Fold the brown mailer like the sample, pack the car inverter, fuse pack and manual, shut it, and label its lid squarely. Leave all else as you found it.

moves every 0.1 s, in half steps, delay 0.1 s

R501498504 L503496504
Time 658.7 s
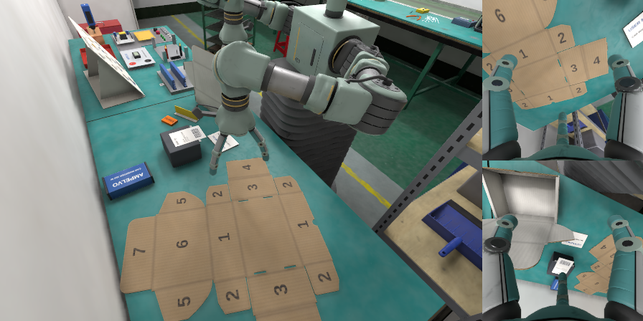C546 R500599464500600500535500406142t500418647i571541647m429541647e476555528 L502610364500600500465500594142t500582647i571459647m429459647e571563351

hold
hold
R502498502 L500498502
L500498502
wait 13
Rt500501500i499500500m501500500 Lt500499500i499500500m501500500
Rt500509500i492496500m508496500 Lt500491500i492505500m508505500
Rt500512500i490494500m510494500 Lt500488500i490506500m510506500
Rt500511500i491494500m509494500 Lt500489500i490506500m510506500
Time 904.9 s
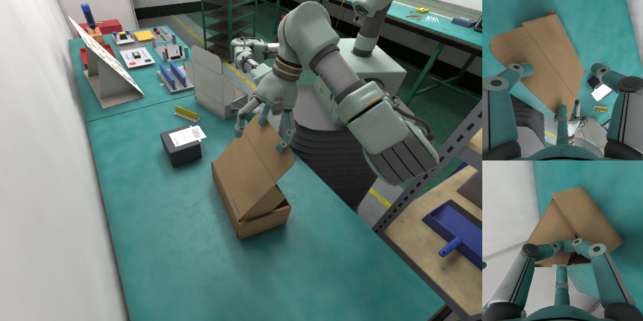C546 R509629391466553422575565511001t500497643i505506642m486506649e509601505 L520595365474596490410472465099t500557647i550471646m450472647e576571323

L531560514508498480500
L520566510508500478500m500498500
L509570506510500478500m500497500
L500572500510502478500i500497501
L489570496510500476500m500496500
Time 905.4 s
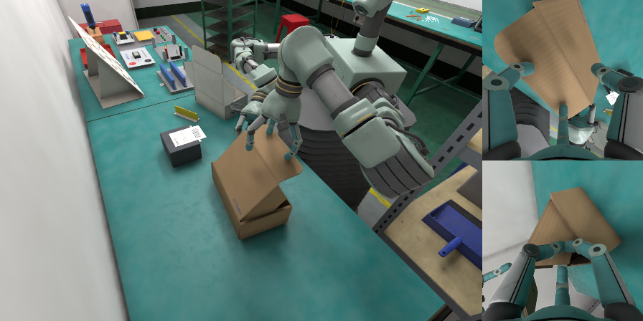C546 R509630391467553422575565512001t500498643i505507642m486507649e509602504 L525607367488599495408487463099t500557647i550473646m450472647e575578321

L480566492508500478500i500496501m500499500
L480548494507500484500i500497500
Lm500501500
hold
L500502500500500500500
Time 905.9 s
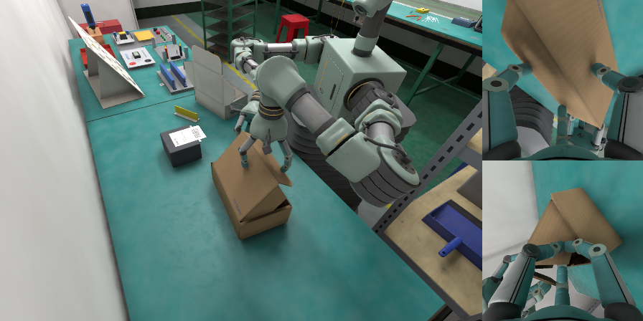C546 R508630391466553422575565512001t500498643i505507642m486507649e509601504 L523617366500600500407500463102t500558647i551468647m450470647e572582321

Li499502500m500502500
Li499503500
Rt500511493i487489490m528485479 L500500502
Rt500498499i499496498m515493489 Lt500500499i499504500
Rt500485502i512503503m498502496
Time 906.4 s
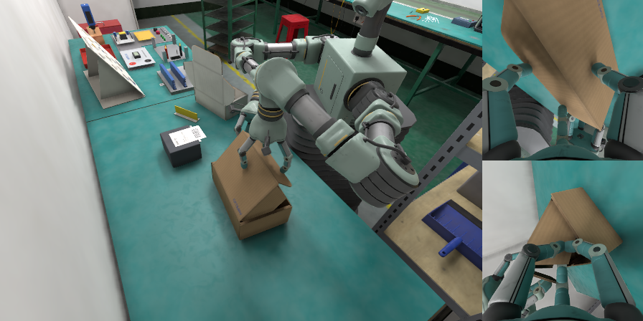C546 R509630391467553422575565512002t500497643i505507642m486506649e509601504 L523617366500600500407500463102t500558647i551469646m449471646e572582321

Rt500480503i517506504m492506497 Lm501502500
Rt500478505m492508499 Li499503500
Rm492506499 Lt500499501i498503501
Rt500495501m493504500 Lm500503501
Rt500499500m494502500 Li497504501
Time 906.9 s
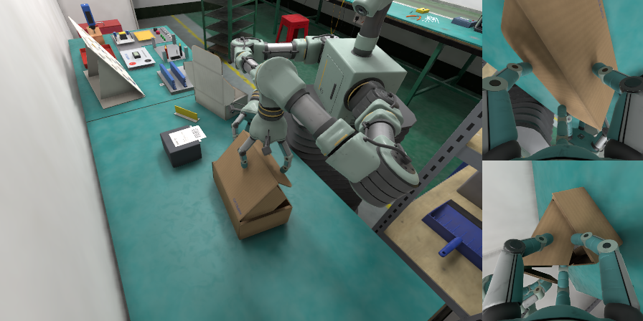C546 R509629391467553421575565512036t500473647i522512646m479515646e509602505 L523617366500600500407500463102t500559647i552470647m450470646e572582321

R500500502502500498500t500501499
R500500502505502495500t500501500m496499501 Lm499503500
R503502506511504492500 Li497504500
R510506510513504491500 Lt500497500i496503500m503503500
R519510515514504489500m498497500 Lt500494500i492505500m508505500
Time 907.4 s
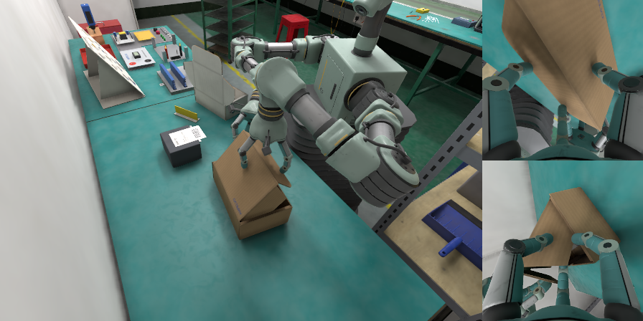C546 R509630392468557424577562514037t500474647i522512646m476515647e509599504 L523617366500600500407500463101t500558647i551471647m450471647e572582321

R529512521514504489500m499498500 Li492504500
R526506530515504485500m502499500 L498504500m506504500
R514496542518506476500m503500500 L494514499500498500500i498502500m502503500
R502484553518506466500m503500500 L491524498498496502500t500498500i500501500m500502500
R493478556519506460500e501464538 L491532496497498505500i501501500m499501500
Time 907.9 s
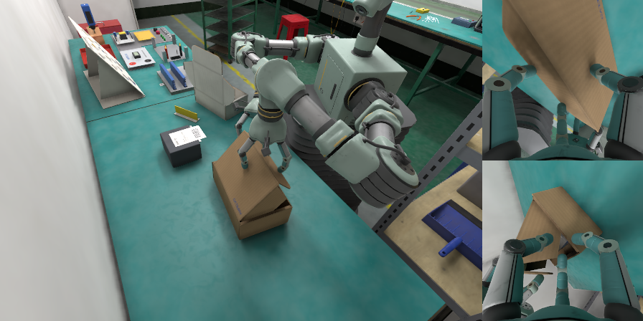C546 R513632398474569432585549518036t500474647i522512646m477513647e509595506 L522619365500600500407500462092t500555646i546472647m456472647e572583321

R491476559516506458500e502472540 L493534497496498509500i502500500m498502500
R491478559518506458500 L500534500494500513500t500500501m498502500
R495480548514504465500 L502528502494500513500i502500500m498502500
R498486531 Li502500500m498502500
Lt500500499
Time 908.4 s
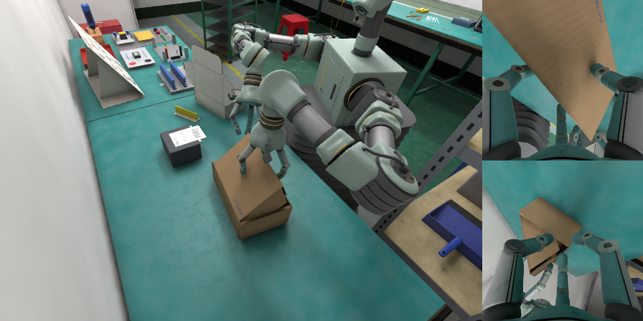C546 R512628409492580441596523518035t500474647i522512646m478513646e509590513 L522625365492600497408492462094t500556647i547471647m454470646e574587320

R501496506502500498500 Lm498502500
R500498502 Li502501500
hold
R498498502500500502500t500502500i498499500m503498500 L500502500498500502500
R483496509507504515500t500505498i495498498m505497498 L505512503496502511500
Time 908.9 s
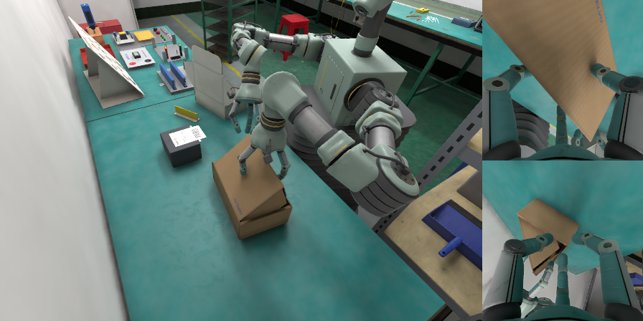C546 R512628409493581442596522519034t500475647i522512646m478513647e510590513 L522625365492600497408491462096t500556646i548471646m454470646e574587320

R467494517516506528500t500502500i498499500m502499500 L509526504492502522500
R453492521521508537500t500504498i495497498m505497498 L515536505488502531500
R448494524522508541500t500499501i502501501m499501501 L518540507486502533500
R446494525523508542500i501501501m499501501 L518530509493502518500
R446494527523508544500 L516520509501502496500
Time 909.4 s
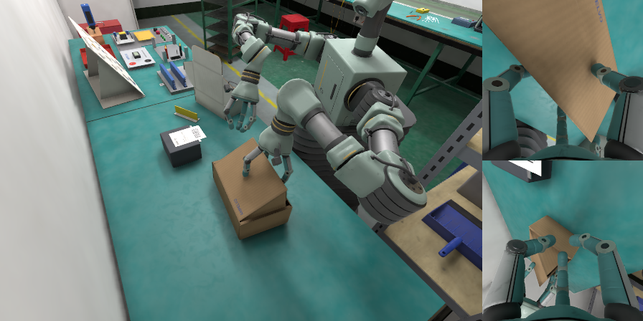C546 R502628414471583453589541518029t500477646i519511646m481511646e511579511 L524631366475596490410473465097t500558646i548471646m453471646e579591317

R446494527525510544500 L514510508508500478500
R446494527525510542500 L511508506512500469500
R446494527525510542500 L509510506514500465500t500496501m499501500
R446494525523508542500 L509512504514500465500t500498501i501499500m497499500
R446494525523508544500 L507516505511500473500
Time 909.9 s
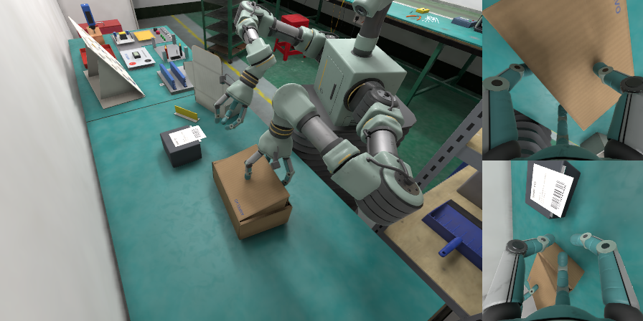C546 R490627419444577469575563522030t500477647i520512646m481512647e515569506 L526633367492600497407491463100t500560646i549472647m452472646e576591318

R446496525523508544500 L507518503507500482500t500497501m498499500
R446496525523510542500 L505516503t500496501
R448496524522508541500 L504506499t500495501
R463494519516506529500 L501470485498502502500t500494500
L499438464496502511500
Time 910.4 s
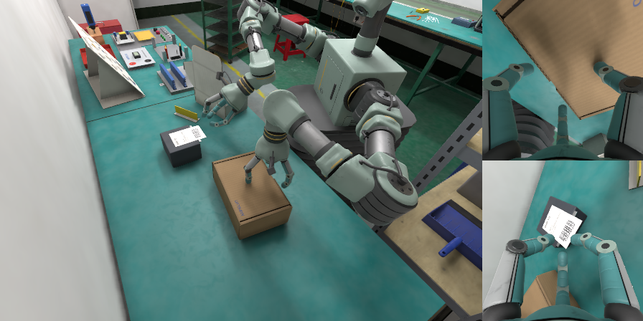C546 R478626424423561484556578530030t500477647i520512646m481512647e518563498 L527635367499600500407499463100t500558647i550471647m450471646e576592318

L494430430490500524500t500498500
L495446403485500536500t500501500
L495468383482500542500t500502500
L494478375481500547500
L493480371481500547500
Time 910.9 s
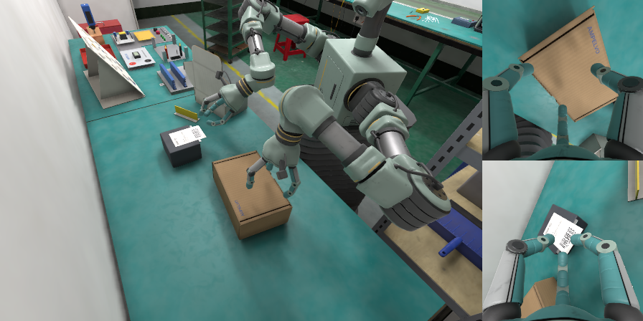C546 R477626424421560485554579530030t500477647i520512646m481512647e519562498 L525625347476597491410474465099t500557647i550471647m450471646e593592313

L493482379482500544500
L495486413486500531500
L499490453
hold
hold
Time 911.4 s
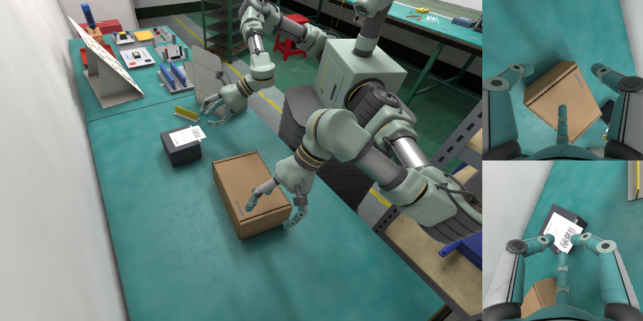C546 R477626424421560485554579530030t500477647i520512646m481512647e518563498 L524623330457589483418454468100t500558647i550471647m450471646e607597312

hold
hold
R504540501500502500500 Lt500492500i493505500m508504500
R502580502 Lt500488500i490506500m511506500
R493600497 Li490506500m511506500
R480584494e482560473 Lt500494500i490506500m510506500
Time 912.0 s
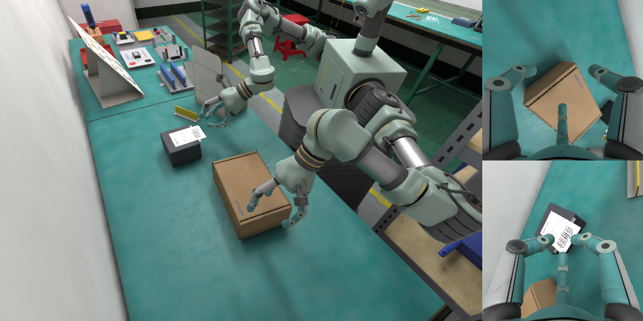C546 R477633424421560486554579530030t500477647i520512646m481512647e516569495 L524623330457588483418453468082t500548647i543475647m458475646e607597312

R469548490 Lt500489500i490506500m510506500
R467520488 Lt500489500i490506500m510506500
R474502491 Lt500488500i489506500m510506500
Lt500487500i489506500m510506500
Lt500488500i489506500m510506500
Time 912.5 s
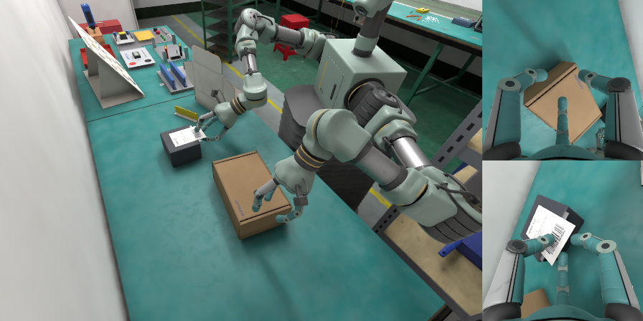C546 R471642422421560486554579530030t500477647i520512646m481512647e515574493 L524623330457589483418453468049t500533647i528484647m472484647e607597312

Lt500490500
Lt500494498i492505497m508505497
Lt500497500i497502500m502501500
Rt500505500i496497500m504497500 Lt500496498i495503498m505503498
Lt500501501i501499501m498499501
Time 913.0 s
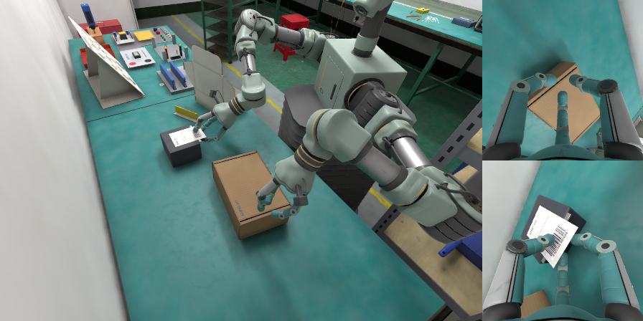C546 R471642422421560486554579530030t500477647i520512646m481512647e515574493 L524623330457588483418453468025t500521646i517490646m482490646e607597312

Rt500505500i496497500m504497500 Lt500497499i497502499m503502499
Rt500505500i496498500m505497500 Lt500491497i489507495m511506495
Rt500505500i496498500 Lt500501501i501499501m499499501
Rt500503500i496498500m505497500 Lt500497499i496502498m504502499
Rt500500499i496497500m505497500 Lt500504502i506496503m495497503
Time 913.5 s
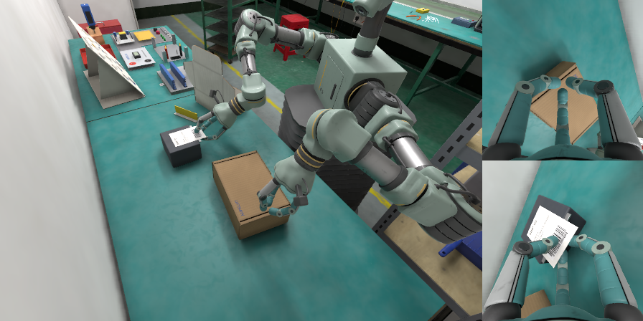C546 R471642422421560486554579530015t500484647i513508647m487507647e515574493 L524623330457589483418453468014t500516645i512493644m487492644e607597312

Ri495497500m505497500
Ri495497500m505497500
Ri495497500m505497500 Li502499501
Ri495497499m504498499
Rt500505498i493496496m506497496
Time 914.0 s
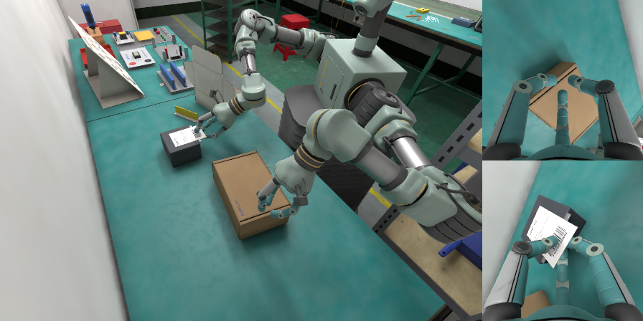C546 R471642422421560486554579530006t500483647i508505648m494503647e515574493 L524623330457589483418453468021t500518646i516491646m484491646e607597312

Rt500506498i493496495m507496495
Rt500507498i492496495m507497496
Rt500506498
hold
hold
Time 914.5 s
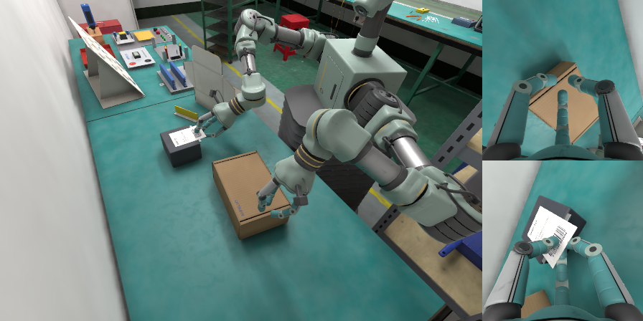C546 R471642422421560486554579530003t500485647i507503646m495501646e515574493 L524623330457588483418453468022t500519646i516490646m484491646e607597312

R503486504
R502474502
R502464502
R504454501t500505498i491496496m508497496
R504426501t500505498i490496495m510496495
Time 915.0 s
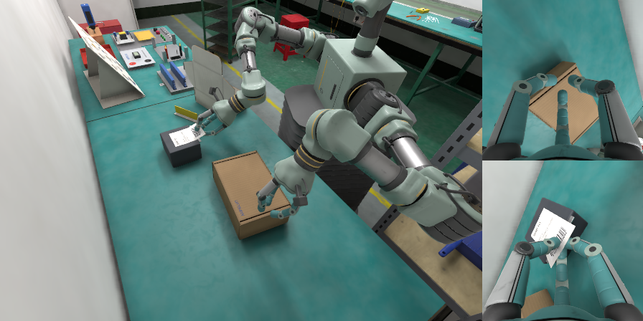C546 R471638422421560486554579530001t500487646i507503646m495501646e515572494 L523623330457589483418454468022t500519646i516490646m484491646e607597312

R504402501t500506497i489495494m511496494
R502416502t500506497i488495493m512495493
R502448502t500507496i487494492m513495492
Rt500508496i486493491m514494491
Rt500509496i485493491m515494491
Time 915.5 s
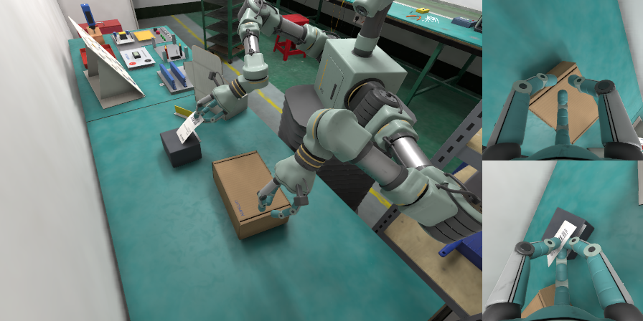C546 R471625422421560486554579530000t500488645i506502646m495500646e518564496 L524623330457588483418453468022t500519646i516490646m484491646e607597312

Ri484493490m516493490
Rt500510495i483492489m517493489
R509484494498492502500t500511494i482491488m518492488
R520464478498480502500t500512494i481491487m519491487
R532454463496466503500t500512493i480490486m520491486
R540460454496460501500t500513493i479490485m521490485
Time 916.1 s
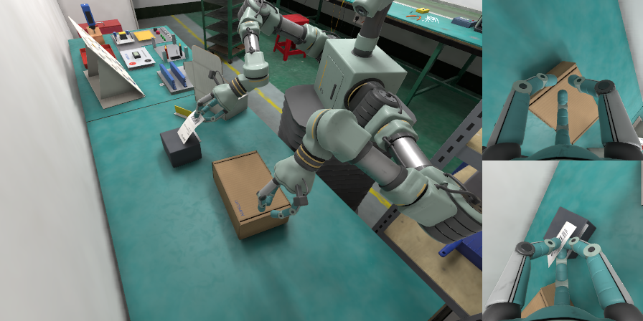C546 R473622419422559481552579533000t500489645i506502646m495500646e518562498 L524623330457589483418453468022t500519646i516490646m484491646e607597312

R543476449496456501500t500514492i478489484m522490484
R543490447494454501500i478489483m523489483
R543496447494454501500t500515491i477488482m524489482
R543498447494452503500t500516491i476488481m524488481e487528515
R543498447494454503500i475488481m525488481
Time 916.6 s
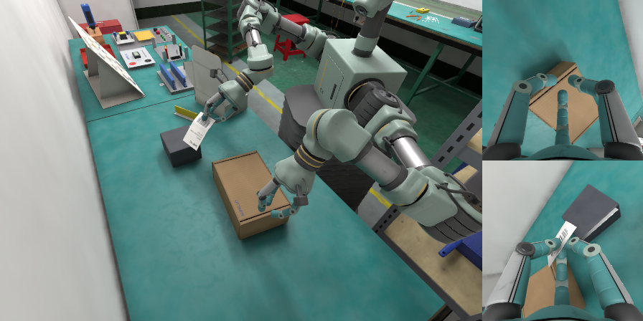C546 R481618408431558456539581544000t500489645i506501646m496500646e516566502 L524623330457588483418453468022t500519646i516490646m484491646e607597312

R543498447494454503500
R544500445494454501500
R542498445494452501500
R542498445494452501500
R540498445494452501500
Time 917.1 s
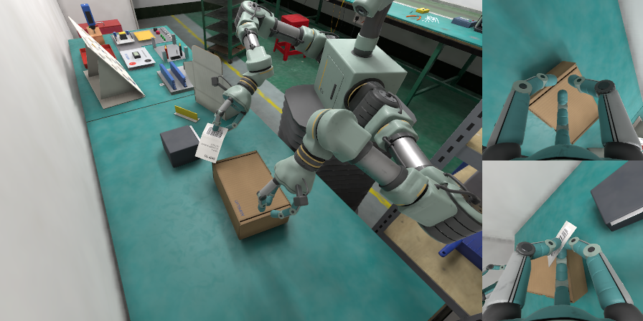C546 R490618395449555434522583552000t500490645i506501646m496500646e514572503 L524623330457589483418453468022t500519646i516490646m484491646e607597312

R542498445496454501500
R542500445496454501500e496518480
R542500445494454503500e501508473
R542500445494454503500e504500469
R541498447494454501500e507494462
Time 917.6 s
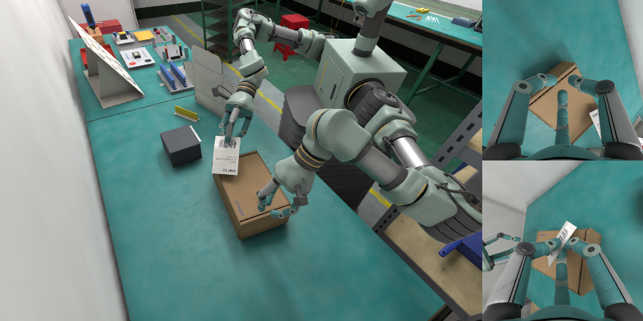C546 R499619383473552419503584554000t500490645i506501646m496500646e513575500 L524623330457588483418453468022t500519646i516490646m484491646e607597312

R541496447494456501500e508496458
R537496448494458501500e500522459
R537496448494458503500e492560459
R534504455494462501500e486586462
R528536474496470501500
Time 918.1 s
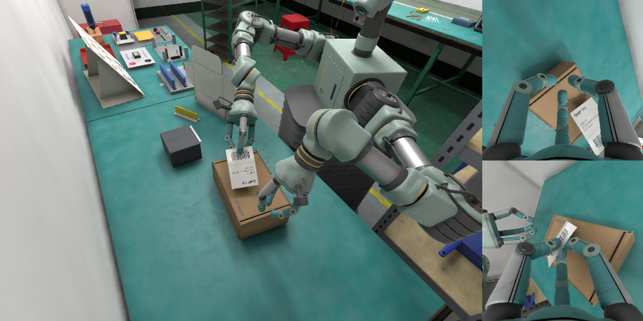C546 R507619372498550413487586550000t500490645i506501646m496500646e513581492 L524623330457588483418453468022t500519646i516490646m484491646e607597312

R516566497
R505578513
R500566520
R501540516
hold
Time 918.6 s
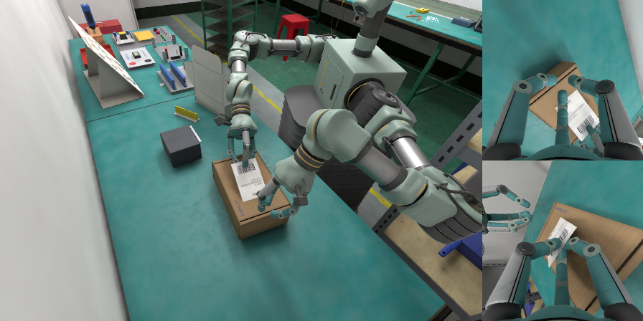C546 R509631371507549413482586547000t500490645i506501646m496500646e511593492 L524623330457589483418453468022t500519646i516490646m484491646e607597312

hold
hold
R503498504
hold
R502498502507500503500 L492502524
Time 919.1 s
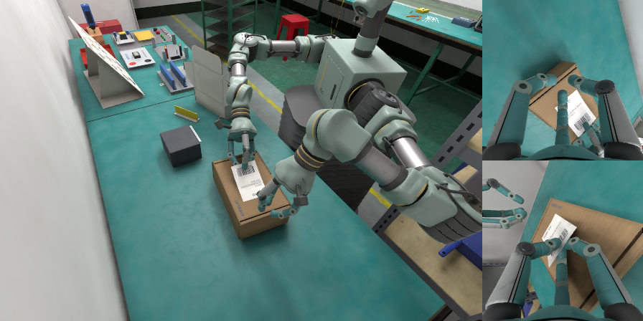C546 R509632372507549413482586547000t500490645i506501646m496500646e511593493 L524623330457588483418453468022t500519646i516490646m484491646e607597312

R504498497520500508500 L481512557
R505498495533498514500 L468520588
R505498493540498517500 L463524605
R505498493542498516500 L463532605e413480513
R505500493542498516500 L466546596
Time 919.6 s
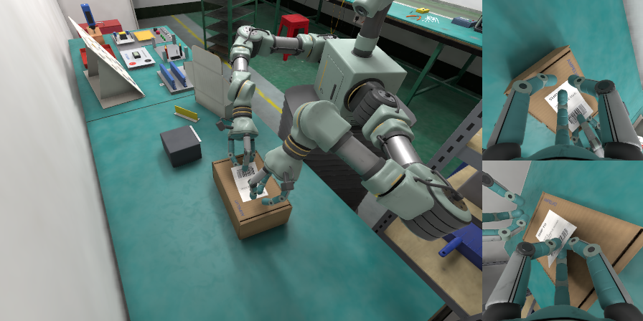C546 R509633371503566425474574563000t500490645i506501646m496500646e515583485 L518627346457589483418453468022t500519646i516490646m484491646e595595313

R505498495533498514500 L475548572
L486540543
L496526519
L501518506
Rm525488480 L502516502
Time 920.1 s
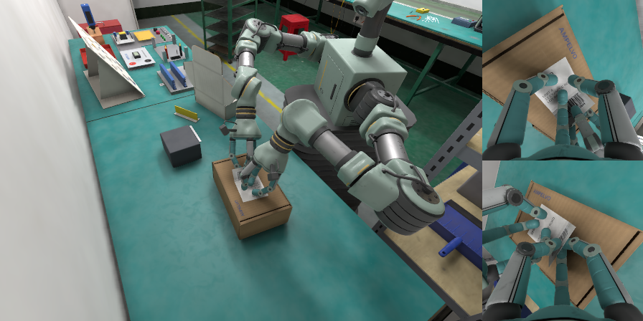C546 R510634370499576435470562573000t500490645i506501646m496500646e519577477 L514635355456588483418453468020t500519646i517493646m485492645e587594314

Li500497501m498498502
Rt500516490
L500508500i500494502m497496503
L500508500500500500500m497495503
Li500493502m496494503
Li500492502
L500506500i500491503m495493504
L502498500i500491503m495493504
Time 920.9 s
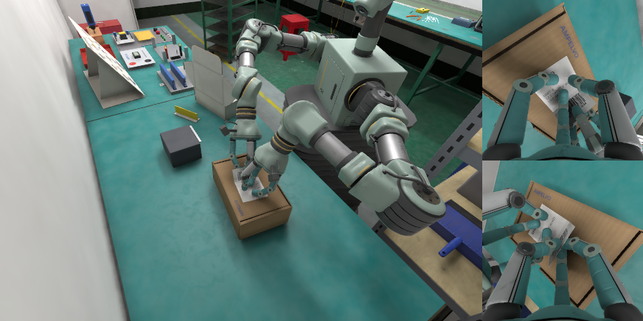C546 R510634370499576435470562573000t500490645i506501646m496500646e519577477 L514635355456588483418452468019t500519646i517494645m485493645e587595314

L502490502i500490503m495492504
R498494502500496500500 L502490502
R498492502500494500500 Li501491502m494494503
R498492502500492500500 Li501495501
R498496502500492500500 Li502497501
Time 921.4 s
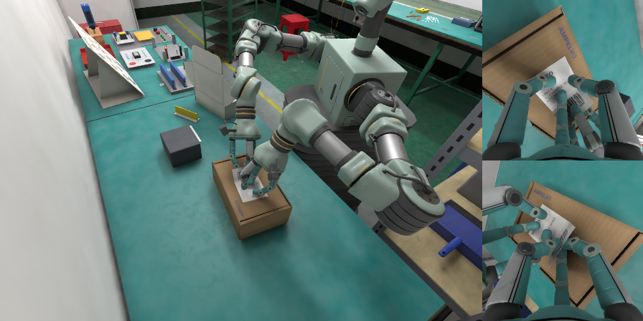C546 R510634370501576435468562572000t500490645i505501646m496500646e518578477 L514634355456588483418453468024t500519646i515487648m483489648e587594314

L504504501i501498500
L502510502i501499500m496497501
L502514502i502499500
L502518502i502500500m496497501
Li502500501
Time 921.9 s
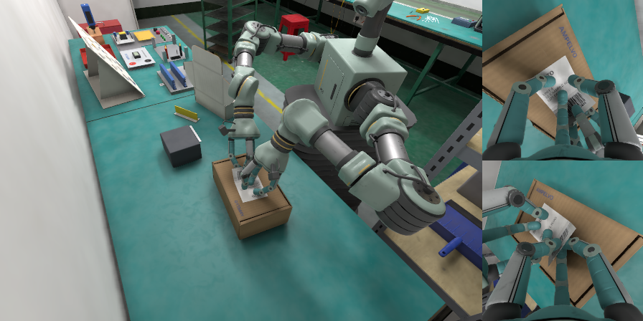C546 R510633370503576435466562571000t500490645i505501646m496500646e518579477 L514634355456588483418452468023t500519646i516488646m483491647e587594314

hold
Li503498502m496494503
hold
Lm496493504
Rt500515491i477488482m524488481 Li503497503m496492504
Rt500508496i488494492m512494492
Rt500499500i500500501m500500501 L499512496i504497503m495491504
Rt500499500i501501500m499501500 Li504496503
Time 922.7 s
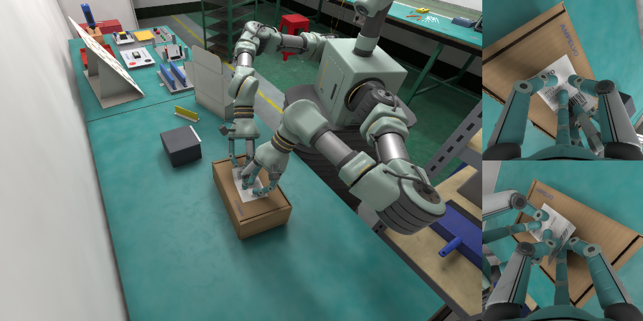C546 R509634370503576435466562571000t500488645i506502646m495500646e518579477 L514635355456588483418452468020t500519646i516492646m484492646e587595314

Rt500498500i502501500m498502500 Lm495491504
Rt500497500i502501499m497502499
Rt500491500i508505499m489507499 Li504495502m494490504
Rt500493501i508506500m487509500 Lm494490505
Rt500497500i508506500m486509500 Li504494502
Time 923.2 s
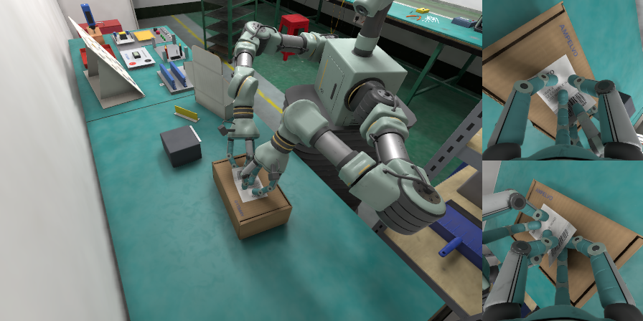C546 R509634370502576435466562571015t500480646i513507646m491506645e518579477 L514635355456588483418452468020t500519646i516491646m484492646e587595314

Rt500501500i506504500m486507501 Li505494503
Rt500501500i502501500m487505502 Lm493489505
Rt500501501m488503503 Li506495503m492489505
Ri499499500m489502503
Rm489501503 Li507495503m491488505
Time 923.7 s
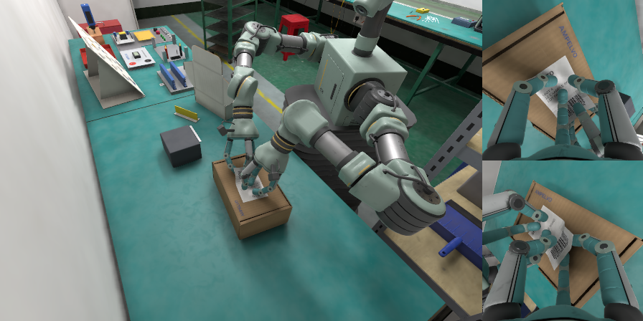C546 R509634370502576435466562571024t500481647i517510646m484512645e518579477 L514635355456588483418452468020t500519646i515490646m486492646e587595314

Rm490500503 Lm490488505
Rm496500502
Rm500500502 Li507495504m489487505
R499492504m501500502
R494482513m502500501 Li508495504m488487505
R490470520m503500500 Lm488486505
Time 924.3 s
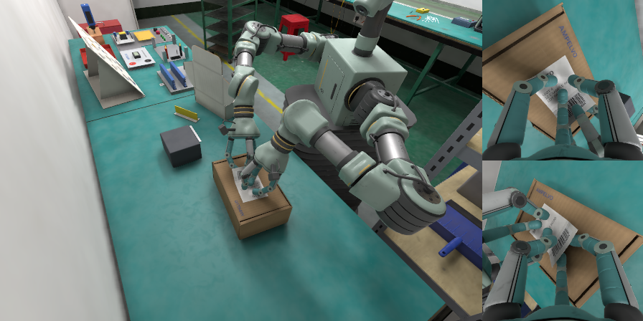C546 R509633370503576435466562571026t500481647i517510646m477511648e518578478 L514635355455588483418452468019t500519646i515490646m486492646e587595314

R489464527m505499499 Lm488486505
R481460540m505499499 Li509495504m487486505
R473456560m504499499
R462454579m502499499 Li510496504m486485505
R458452590
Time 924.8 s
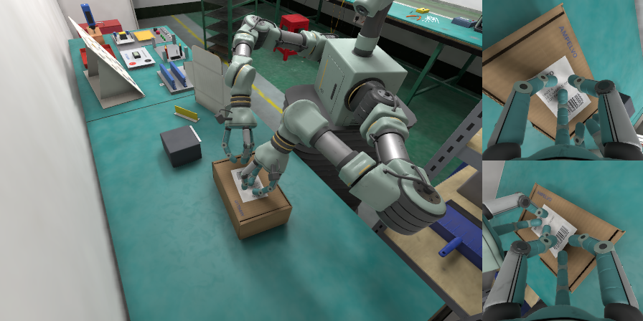C546 R506626378502576435466562571023t500481647i517510646m483510647e516574487 L514634355455588483418452468020t500519646i515490646m485492646e587595314

R457454592
R459454592 Li510495504m485485505
R467462574
Li510494504m484484505
R494490520 L504504499i511494504
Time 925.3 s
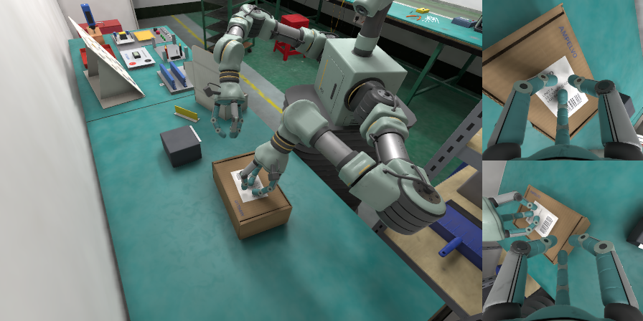C546 R497617395502576435466562571022t500481647i517510646m484509647e514571502 L514635355455588483418452468020t500519646i516491646m485491646e587595314

L504488499
L497478515m484485505
L487470539m486486505
L478478565i498500499m489490503
L473492579i492504497m496496501
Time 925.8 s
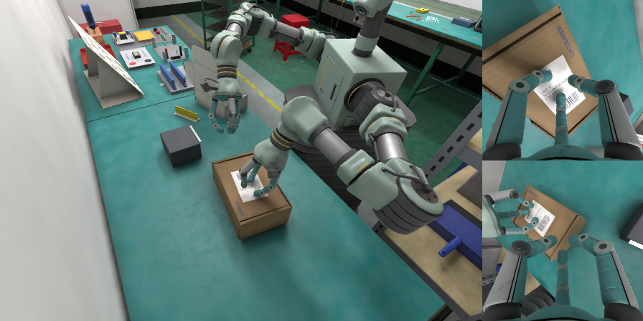C546 R497617396503576435466562571022t500481647i517510646m484509647e514571503 L513632358456588483418453468040t500519646i526486650m472478651e581592316

L478510565i492504497m509509498
L488524541i494503498m512513496
L497528517m511512496
L501524506
L502516502m503502499
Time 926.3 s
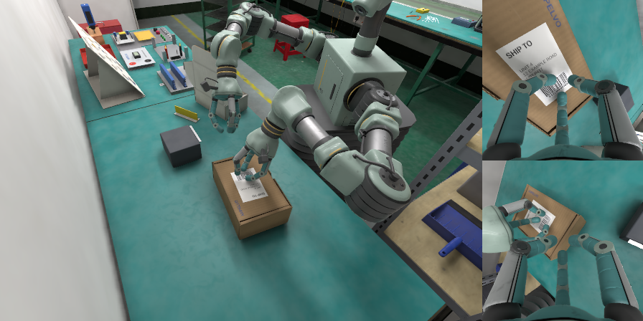C546 R497617396503576435466562571022t500481647i517510646m484509647e514571503 L509634367456588483418453468023t500519646i517491647m482491647e573592319

R500498502 Lm502500500
L500500500m502498501
L500482498i501496501m501496501
L504458489i501495502
L513436473m500496501
